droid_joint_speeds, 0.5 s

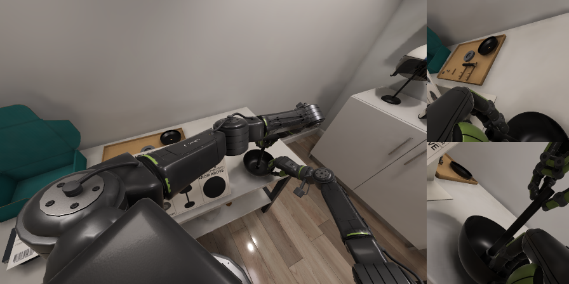R joints 47 5 -50 46 92 -47 -72, 571 68 50, 10 35 -93, 25 90 37, 0, tips 14 38 124, 24 50 124, 6 52 126, -10 43 56, -22 41 51. L joints 76 -2 -72 34 42 -115 136, 590 141 173, 1 0 -100, 29 -96 1, 7, tips 15 -36 123, 23 -56 124, 6 -61 125, -10 -41 63, -21 -39 57. Torso joints 465. Base. Head 37 46. Camera 90 48 675, 55 41 -73, 60 -80 0

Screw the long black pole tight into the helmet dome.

[0.00, 0.00, 0.00, 0.01, 0.00, 0.00, 0.01, 0.99, 0.000, 0.000, 0.000, 0.000, 0.000, 0.000, 0.000, 0.000, 0.000, 0.000, 0.000, 0.000, 0.000, 0.000, 0.000, -0.03, 0.25, -0.17, 0.56, 0.06, 0.05, -0.20, 1.00, 0.000, 0.000, 0.000, -0.001, 0.002, 0.000, 0.002, 0.003, -0.001, 0.000, -0.002, -0.011, -0.001, 0.001, -0.006, -0.002, 0.000, 0.000, 0.000, 0.00, 0.00]
